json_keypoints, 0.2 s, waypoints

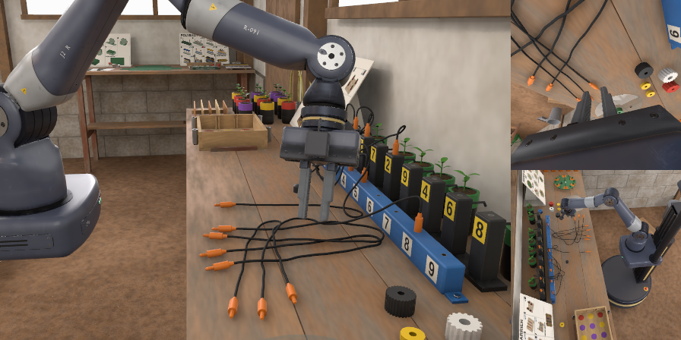R 558 -282 105, -16 -34 -93, 91 -40 -1, 21. Base. Camera 391 -924 373, 12 95 -30, 99 -12 0
{"arm": {"points": [576.5, -241.3, 215.7, 538.9, -274.3, 104.7, 576.1, -290.7, 104.4]}, "base": [0.0, 0.0, 0.000]}

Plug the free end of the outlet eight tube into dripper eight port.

{"arm": {"points": [560.7, -230.3, 194.3, 523.4, -279.2, 89.3, 562.2, -291.4, 89.1]}, "base": [0.0, -0.1, 0.000]}
